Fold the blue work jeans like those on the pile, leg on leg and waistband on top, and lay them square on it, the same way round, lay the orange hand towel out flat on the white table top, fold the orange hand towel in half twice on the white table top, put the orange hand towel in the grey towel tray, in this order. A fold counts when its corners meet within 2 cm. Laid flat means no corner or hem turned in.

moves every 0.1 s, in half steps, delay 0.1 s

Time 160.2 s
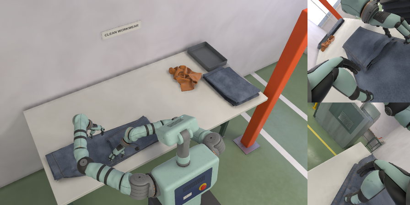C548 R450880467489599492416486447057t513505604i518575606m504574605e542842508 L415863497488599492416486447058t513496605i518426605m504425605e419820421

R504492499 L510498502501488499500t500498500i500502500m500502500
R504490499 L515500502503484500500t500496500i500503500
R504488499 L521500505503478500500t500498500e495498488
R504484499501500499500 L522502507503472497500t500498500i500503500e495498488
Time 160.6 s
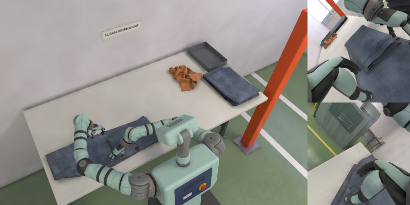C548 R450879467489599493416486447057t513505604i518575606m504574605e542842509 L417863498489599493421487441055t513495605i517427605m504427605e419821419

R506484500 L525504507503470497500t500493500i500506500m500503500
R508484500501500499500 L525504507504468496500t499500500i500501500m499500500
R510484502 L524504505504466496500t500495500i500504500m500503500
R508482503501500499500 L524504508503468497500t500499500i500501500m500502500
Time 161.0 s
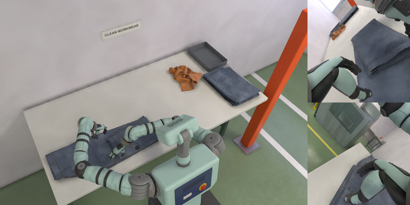C548 R451876467490599493416488447057t513505604i518575606m504574605e542840509 L422865500493599493436490424048t513490605i517432605m504428605e417820415

R508482503 L522506507503468497500t500498500i500502500m500501500
R510484502 L521506505504468499500t500492499i500506500m500503500
R510484502501500499500 L520504507504468499500t500497500i500502500m500505500
R510482505 L520504507503468497500t500496500i500503500m500502500
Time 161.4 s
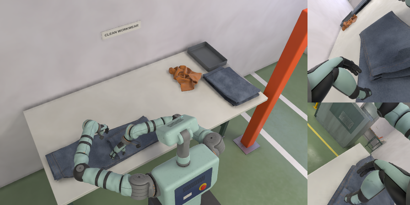C548 R452873468490599494416489447057t513505604i518575606m504574605e543838511 L426867502496600494458493410043t513488605i517434605m503430605e416820411

R511482506 L518506505504468499500t500492499i500506499m500504499
R514482506 L518506505503468500500t500501500i500501500m500501500
R515482508 L520504507503466500500t500501500i500499500m500502500
R515482511500500497500 L518504508503466500500m500502500
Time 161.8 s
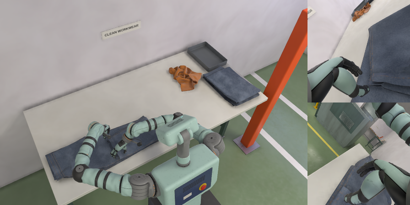C548 R454870469491599495416490447057t513505604i518575606m504574605e544836513 L430869503499600496481495402032t513481604i517440605m504435605e416819410

R518480511 L517502506503468500500i500499500m500502500
R519480512 L517504506503468500500t500497500i500502500m500501500
R519482515 L517506506503468500500t500493499i500505500m500501500
R520484517 L514510504503466500500t500499500i500501500
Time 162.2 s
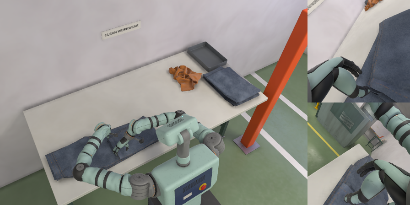C548 R457866472492600495416491447057t513505604i518575606m504574605e546833516 L433870505500600498507498400035t513484604i517437605m504436605e416819411

R522484515 L510510502503466500500t500495499i500502500m500503500
R522484515501500499500 L508512500503470500500t500503500i500498500m500502500
R522486518 L507516499503474500500i500499500
R522488518 L504522499501486501500e505510512
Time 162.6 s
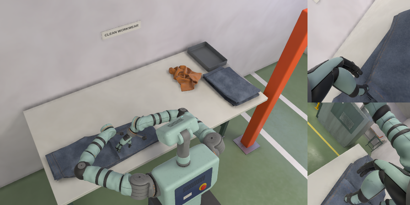C548 R461863476492600495416491447057t513505604i518575606m504574605e550831519 L435874506500600500532500405028t513480604i517440605m504438605e417821414

R520490517 L503526500
R516492515 L503522500
R512494510 L503516497500500500500
L501506499
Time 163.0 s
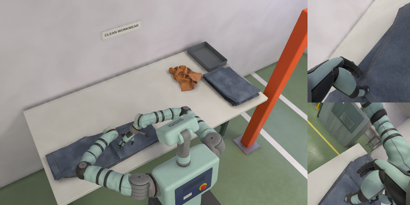C548 R465862480493600496416491447057t513505604i518575606m504574605e555831521 L435879506500600500538500407032t513483604i517439605m504439605e418823415

hold
hold
R504498499
hold
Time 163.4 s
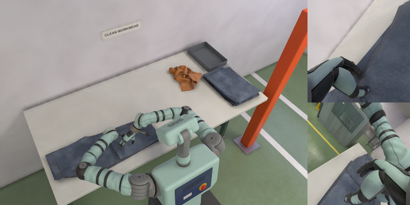C548 R466862480493600496416492447057t513505604i518575606m504574605e555830521 L435881506500600500538500407032t513483604i517439605m504439605e418824415

L503498497
L503500497
R501496499 L502502496
L502502496
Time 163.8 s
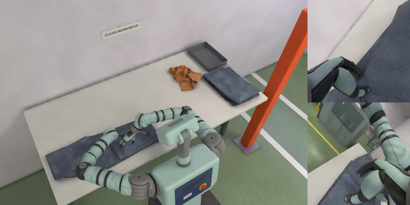C548 R466862481493600496416492447057t513505604i518575606m504574605e555830521 L435881506500600500538500407032t513483604i517439605m504439605e418824415

L502500496
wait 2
Lt500498500i500502500m500502500
Lt500497500m500501500
Lt500492499i500505499m500502500
Lt501487497i500508498m500504499
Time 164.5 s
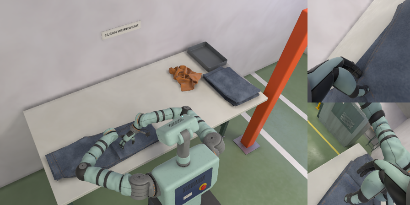C548 R466862480493600496416492447057t513505604i518575606m504574605e555830521 L435882505500600500538500407029t513482604i517440605m504440605e418824415

Li500508498
L504498499t501491498i500506499m500504499
Li500504500m500503500
Lt500496500i500503500m500503500
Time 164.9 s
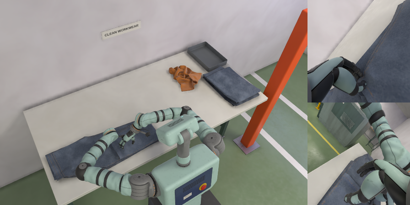C548 R466862480493600496416492447057t513505604i518575606m504574605e555830521 L435882505500600500538500407011t514470601i517448603m504444604e418824415

L503496497i500503500m500503500
Lt500496499i500504499m500504499
L503498497
Lt500497500i500503500m500503500
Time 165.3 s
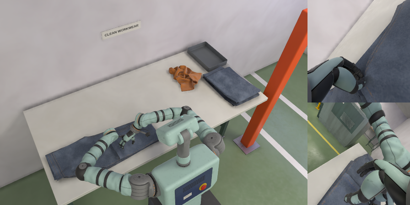C548 R466862480493600496416492447057t513505604i518575606m504574605e555830521 L435882505500600500538500407004t514466601i517451603m504447604e418824414

Lt500498500
L503496497t500498500i500502500m500502500
Lt500497499i500503499m500503500
Lt500497499i500504499
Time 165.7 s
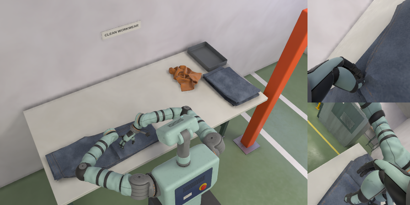C548 R466862480493600496416492447057t513505604i518575606m504574605e555830521 L436882505500600500538500407000t514463601i518453603m504450604e417824414

Lt500497499m500502500
L503498497
Lt500497499m500502500
Lt500496499i499504499
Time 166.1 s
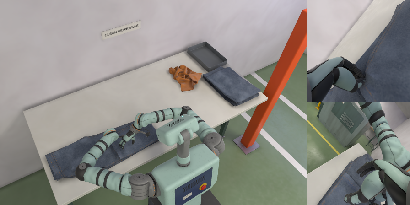C548 R466862480493600496416492447057t513505604i518575606m504574605e555830521 L436882505500600500538500407000t514463601i518455604m504452604e417824414

hold
Lm500501500
Lt501496499i500505498m500501500
hold
hold
Lm500501500
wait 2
L500500500t501497499i500504499
L499502501t501502501i500501500m500498500
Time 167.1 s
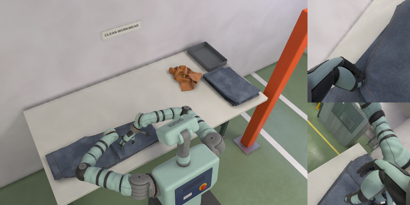C548 R466862480493600496416492447057t513505604i518575606m504574605e555830521 L436882505500600500538500407000t513462602i518455604m504455604e417824414

L497500500t500507502i500496501m500496501
L496500501t500509502i500494501m500495501
L494500503m500495502
L493500504t500506502i500493502m500496502
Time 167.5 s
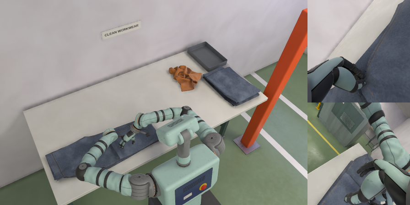C548 R466862480493600496416492447057t513505604i518575606m504574605e555830521 L435882505500600500538500407004t513468603i518453604m504451605e417825414

L494500505t500504501
L494498505t499504501m500498500
L494496505i500500499m500500499
L493498507t499503500i500501499
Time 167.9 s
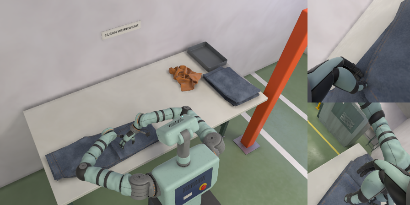C548 R466862480493600496416492447057t513505604i518575606m504574605e555830521 L433883506500600500538500407013t514473605i518447606m504448606e418825415

L491498508t498501500
L493498507
L496498504
Lt499499500
